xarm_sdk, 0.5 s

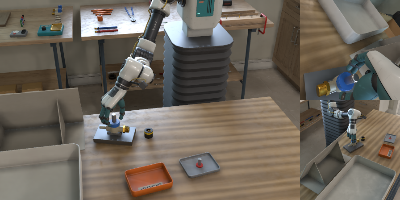R 512 -497 89, -1 0 -100, 49 -87 0, 49, tips 15 15 125, 24 79 125, 6 79 125, -10 40 66, -21 39 59. Base. Camera 1708 -554 945, -83 14 -54, 17 99 0
arm.set_servo_cartesian([512.4, -497.1, 89.2, -179.7, 0.2, 29.4])
arm.set_gripper_position(438)
arm.move_thumb(14.6, 14.5, 124.5)
arm.move_index(23.8, 78.7, 125.1)
arm.move_middle(6.4, 79.2, 124.8)
arm.move_ring(-9.8, 40.1, 66.2)
arm.move_little(-21.2, 38.6, 59.4)
base.move(0.0, 0.0, 0.0)

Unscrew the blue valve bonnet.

arm.set_servo_cartesian([511.6, -497.3, 79.7, -179.9, 0.1, 29.5])
arm.set_gripper_position(360)
arm.move_thumb(14.6, 19.5, 124.5)
arm.move_index(23.8, 73.7, 126.1)
arm.move_middle(6.4, 75.2, 125.8)
arm.move_ring(-9.8, 40.0, 65.8)
arm.move_little(-20.7, 38.7, 58.9)
base.move(0.0, -0.1, 0.0)
